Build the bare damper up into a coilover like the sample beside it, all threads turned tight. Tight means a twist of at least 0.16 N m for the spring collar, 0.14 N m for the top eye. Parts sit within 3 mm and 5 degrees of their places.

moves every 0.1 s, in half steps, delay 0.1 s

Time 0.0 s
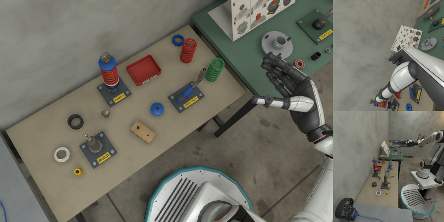C571 R582666332411502545544517588136t521485675i530648677m506649678r482650673l460647646e547628214

hold
Ri499500500m500497500
Ri497500500m500473498r500485502l500497502
Ri494500500m501438479r501441491l502469509
Ri493500499m502423446r502416458l509424494
Rm503444439r503429424l511414454
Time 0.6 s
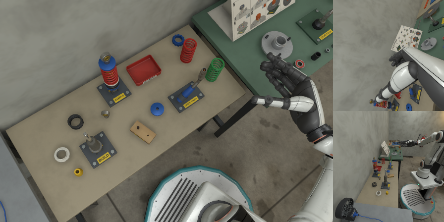C571 R582666332411502545544517588127t521485675i527648677m506617674r482627674l461638650e547628214

Rm502476456r501467433l506445432
Rm501495483r501494465l502484452
Rm500498491l499502479
Rm500500494r501501498l501502495
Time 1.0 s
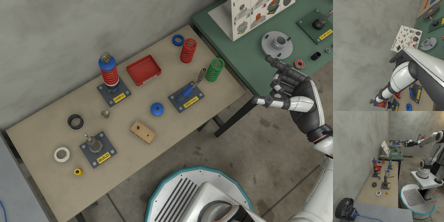C571 R582666332411502545544518588097t521484675i522643678m509562612r485556596l469554592e547628214

R498496501m500500495l501501496
R498484501l501500497e500486500
R500470500e501468502
R500460500e500458500
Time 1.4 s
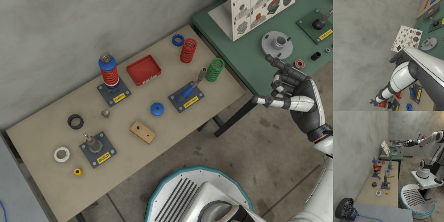C571 R582664332411502545544518588097t521484675i522643678m509562606r486557594l470555586e547627214

R500452500e497460499
R498450501e497460497
R498452501e497460499
R500458500e500460500
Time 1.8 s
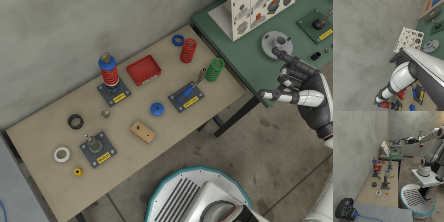C571 R582654332411502545544517588097t521484675i522643678m509562606r486557594l470555585e546618214

R500460500e500460500
R498462501e500460500
R498464501e500460500
R500460500e500458500
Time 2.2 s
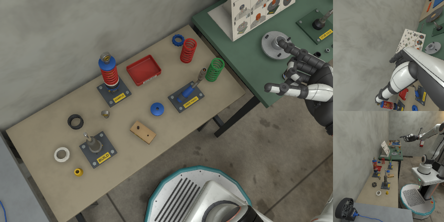C571 R582645332411502545544517588097t521484675i522643678m509562606r486557594l470555585e546609214

R500460500e500458500
R498460501e500458500
R498466501e503458501
R500478500e503462503
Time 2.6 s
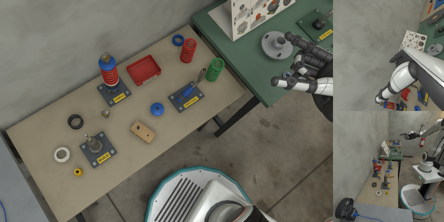C571 R582636332411502545544517588097t521484675i522643678m509562606r486557594l470555585e546600214

R500492500
hold
hold
hold
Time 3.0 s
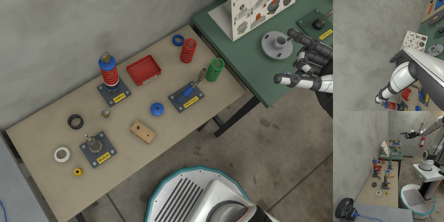C571 R582634332411502545544518588097t521484675i522643678m509562606r486557594l470555585e547595214

hold
R497516512496502502500t500503501i499499500
R493536525492504501500t500508501i500493500
R490556539487508501500t500511501i500491500
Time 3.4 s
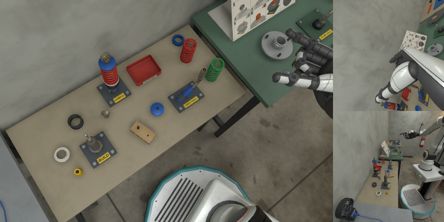C571 R581636334411502545545519587094t522486676i521640679m509562606r486557594l470555585e548595214

R490570548484512503500t500512500i500492499
R488580553481512501500t500512500i500491499
R487580556480514500500t500513500i500489500
R485582556478516499500t500513500i500488500
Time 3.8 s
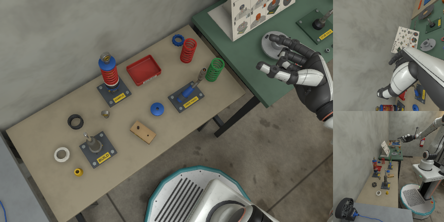C571 R579652345414507550550530581072t522501676i522628678m509562606r486557594l470555585e554594216

R483582557477518497500t500512500i500488500
R482578560477520492500t500511500i500495500
R481574562477522492500t500504500i500495500
R479570568476524490500t500503500
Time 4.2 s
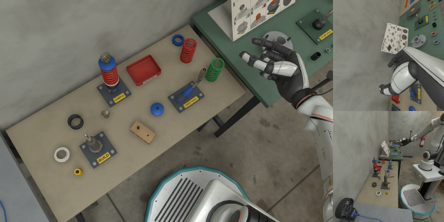C571 R576670358421518558560540569051t522516677i522616678m509562606r486557594l470555585e561593221

R476564571476524489500t500499500i500499500
R472552577477526488500t500508500i500492500m500500498r500500498l501500499
R465544582477526488500t500502500i500499500m501500500r500500499l501500500
R453536585477528488500t500506500i500494500m500500499
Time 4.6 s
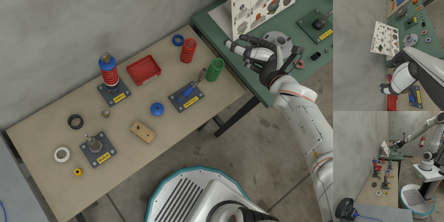C571 R571684375433534566573545551045t522520677i522611678m509562605r486557593l470555584e567592229

R444526584479530487500t500499500i500503500m500500501r500500501l500500501
R433522578480530489500
R424520573481528491500
R417524561481530491500
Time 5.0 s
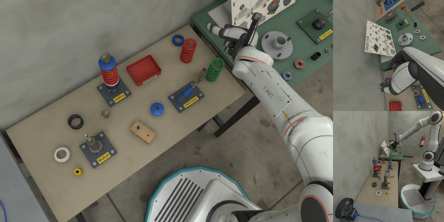C571 R559691393451550571585545528045t522521677i522612678m509562605r486557594l470555585e567593244

R418530548481530491500
R423540533482528488500
R431552522484528487500
R443560509487528484500
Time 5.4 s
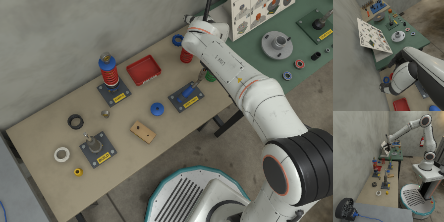C571 R543700403472564572592539501045t522520677i522613678m509562605r486557594l470555585e557599263

R456566499488526481500
R468572492489524479500
R484576487491522478500
R494582481494522474500
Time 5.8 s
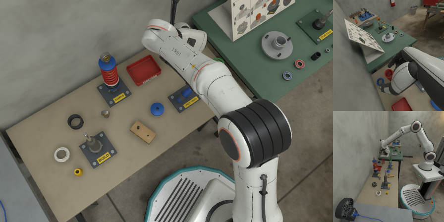C571 R536716402497573569595524479045t522520677i522613678m509562605r486557594l470555585e544611279

R504584479495520474500
R511588480496516476500
R517582484500512478500
R515562489500508485500
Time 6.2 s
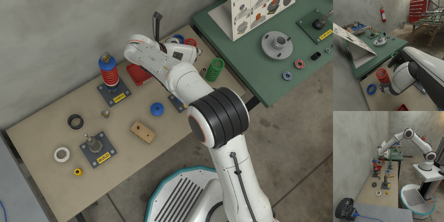C571 R538735398520573565594505466045t522520677i522613678m509562605r486557594l470555585e534626290

R508540494
R506518498
R504508498500500500500
hold
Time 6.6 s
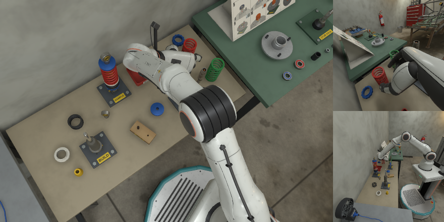C571 R540743397525572565593500463045t522520677i522613678m509562605r486557594l470555585e530633295

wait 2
R501498497
hold
R503498497
R502496495
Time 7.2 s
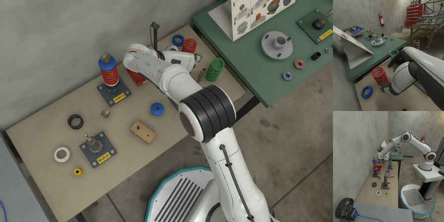C571 R540743398525572565593500463045t522520677i522613678m509562605r486557594l470555585e530634295

hold
hold
hold
R511516511
R520534522
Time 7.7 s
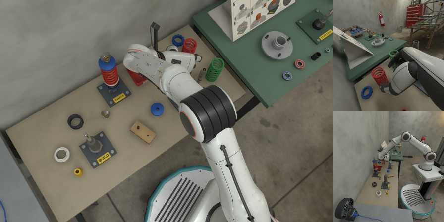C571 R540743397525572565593500463045t522520677i522613678m509562605r486557594l470555585e530633295

R523544529
R520542531
R513532527
R509520520
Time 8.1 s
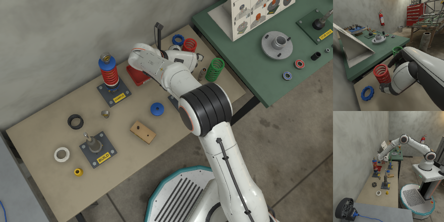C571 R544752403526572564593500463045t522520677i522613678m509562605r486557594l470555585e531642301

R506508508
hold
hold
R499498498t500504500i500497500
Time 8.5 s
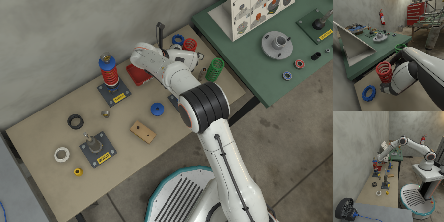C571 R546755406525572564593500463045t522520677i522613678m509562605r486557594l470555585e531645303

Rt500509500i500492500
Rt500513500i500488500
Rt500501500i500497500
Rt500506499i500494499m500500498r500500498l500500498
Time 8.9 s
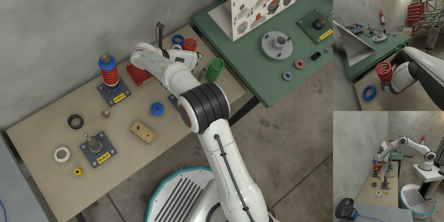C571 R545755406525572565593500463035t522527677i522606678m509562605r486557594l470555585e531645303

Rt501515497i502486497m500500496r500500496l501500496
Rt502530493i503472493m500500495r500500496l501501496
Rt502529493i503472493m500500495r500500496l501501496
Rt502529493i503473493m500500495r500500496l501501496
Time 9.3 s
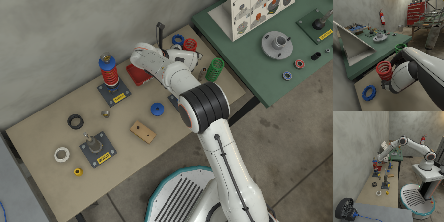C571 R545755406525572565593500463027t522532676i522600677m509562601r486557590l470556581e531645303

Rt502529493m500500496r500500496
Rm500500496r500501496l501501497
Rt500527493m500500496r500501496l500501497
Rt500526494i503476494m500500496r500501496l500501497
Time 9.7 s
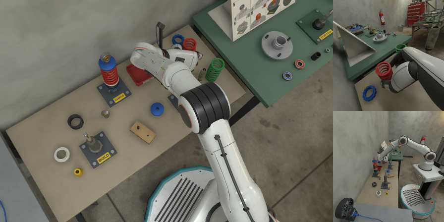C571 R546754406525572565593500463025t523534676i522599677m509562595r486558585l470557577e531645302

R501500497t499524494i502478494m500500496r499501496l500501497
R501484497t499523494i502479495m500501497
R498464496t499522495i502480495m500501497r499502498l500501498
R492436490t502520496i503481496m500502498r500502498l500501499
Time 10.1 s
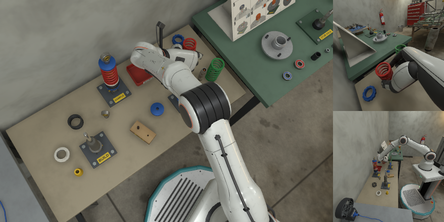C571 R546753406525572565593500463025t520534676i521599677m509563591r486558581l469558573e532644302

R483418479500498500500t504519496i503482496
R472414464497496499500t504518496i502483496r500502499
R460422452497496499500t503517497i501484497
R449438441498494501500t502516497i501485497
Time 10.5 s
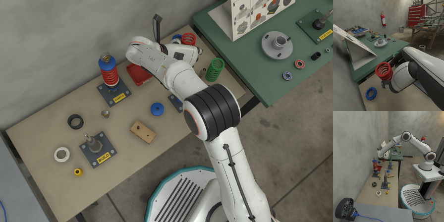C571 R541736401524573564594500466027t521534676i522599677m509564589r486561580l469559572e532633295

R443454431498492501500
R436470425498488501500t502514497i502486497
R433486424499486498500t503513497i502488497
R436502425499484498500i502488498
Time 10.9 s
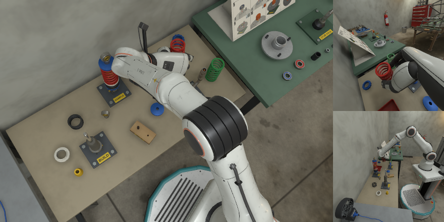C571 R527728386518573566596500473027t521533676i521600678m509564589r486561580l469559572e530621284

R436514425498480501500t503512498i502489498
R436524425500476500500t502515497i502486497
R437532427500472500500t502516497i502484497
R443542433500470500500
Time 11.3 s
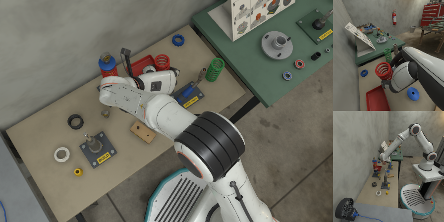C571 R513732370508573568599500489027t521533676i522600677m509564589r486561580l469559572e526616274

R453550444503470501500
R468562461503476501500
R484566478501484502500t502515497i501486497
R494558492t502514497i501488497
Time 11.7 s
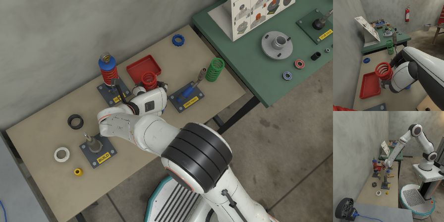C571 R503745360494572569600499509027t521533676i522599678m509564589r486561580l469559572e520617270

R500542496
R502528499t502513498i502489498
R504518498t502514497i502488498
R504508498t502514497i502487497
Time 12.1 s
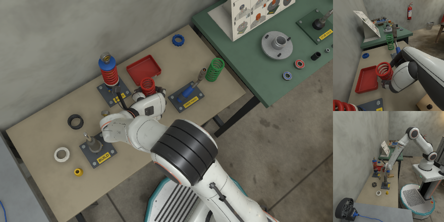C571 R502754359492572569599500511027t522534676i521600677m509564589r486561580l469559572e515623273

Rt500515497i502485497
Rt497513498i501489498
Rt497512498i501491499
Rt496510498i500493499
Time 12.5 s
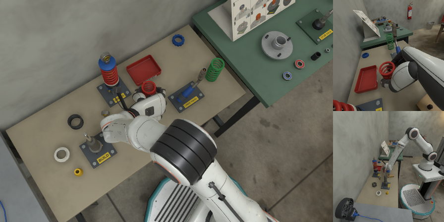C571 R502754359492572569599500511023t525536676i522596677m509565588r486561580l469559572e515623273

R502502499t497507498i500496499
Rt500502500i500498500
Rt501500500i500501500
Rt501499500
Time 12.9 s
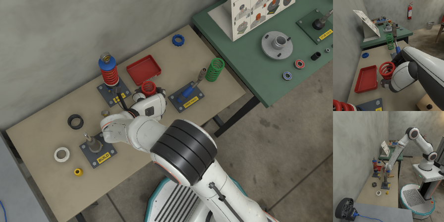C571 R502754359492572569599500511025t524534677i522596678m509565588r486561580l469559572e515623273

Rt500499500i500502500
Rt499498500i500502500
Rt499494500i500507500m500499503r500499502l500499502
Rt497489500i500512500m500499504r500500505l500500504
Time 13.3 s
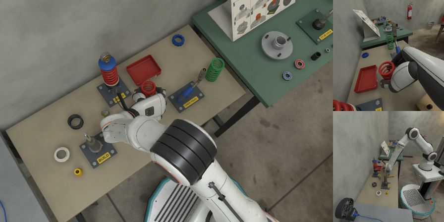C571 R502755359492572569599500511028t525532677i522599678m509564588r486561580l469559573e515623273

Rt496488499i500510500m500498513r500497508l500499505
R500498500t497494499m500499510r500498505l502496505
Rt499500500m500500516r500499503l501497506
Rm500500512r500498505l500500504
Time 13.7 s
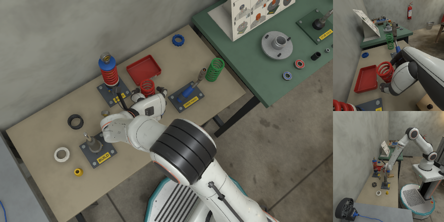C571 R502755359492572569599500511044t522521676i522610678m509562600r486558587l469556579e515624273

R503496497t500499500i500503500m500501511l500501504
R502484490r500498504
R503468481m499501505r500500503
R504454474t500499500m499501504l501499501
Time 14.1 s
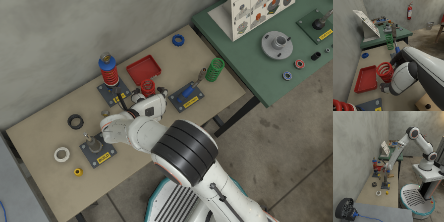C571 R502753358492572569599500511045t522521676i522612678m509563613r486556592l469556583e515622272

R505450472m500499495
R504450474m500499491
R503450477m501499491
R503456481
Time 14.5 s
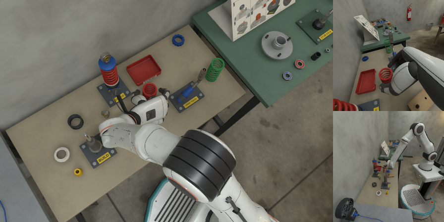C571 R503742352492572569599500511046t522520676i522613678m508562608r486557594l470556584e520614266

R503466486
R501482493
hold
hold
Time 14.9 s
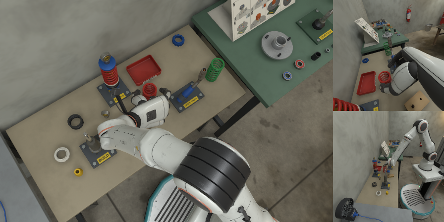C571 R503736350492572569599500511046t522520676i522613678m509562606r486557594l470556584e524610261

R502498499
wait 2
R505486517
R511474537
R517472562
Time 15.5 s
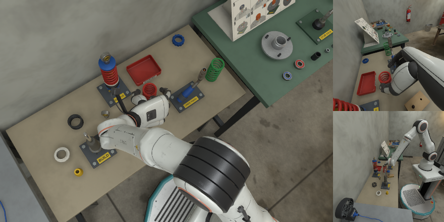C571 R503735351492572569599500511046t522520676i522613678m509562606r486557594l470556584e525610262

R522476582
R528484597
R531490600
R536500600
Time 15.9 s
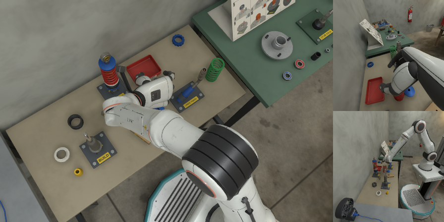C571 R507731368493572569599500511046t522520676i522613678m509562606r486557594l470556584e528611268

R539508597504498500500
R543520592
R547528586504496500500
R554536581
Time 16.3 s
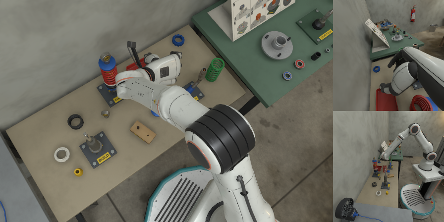C571 R515733390492572569599500511046t522520676i522613678m509562606r486557594l470556584e531617279

R557544574504494500500
R562552565504492500500
R568560554504492500500
R566560539505492502500
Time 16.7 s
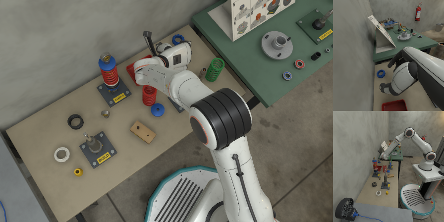C571 R527743407489571570599500516046t522520676i522613678m509562606r486557594l470556584e535625291

R560558529505494502500
R541544520504496500500
R523532514
R511516506502498499500
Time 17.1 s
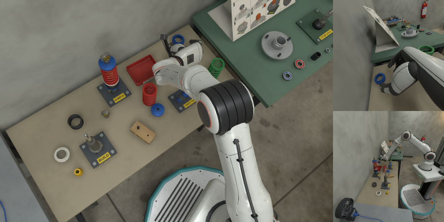C571 R539755415485569571598500521046t522520676i522613678m509562606r486557594l470556584e540633299

R504508500
hold
hold
hold
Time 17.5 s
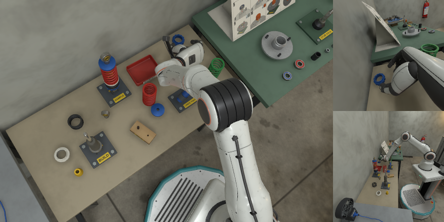C571 R541757416485568571598500522046t522520676i522613678m509562606r486557594l470556584e541635301

hold
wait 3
R497508508
R493522520
R492534532
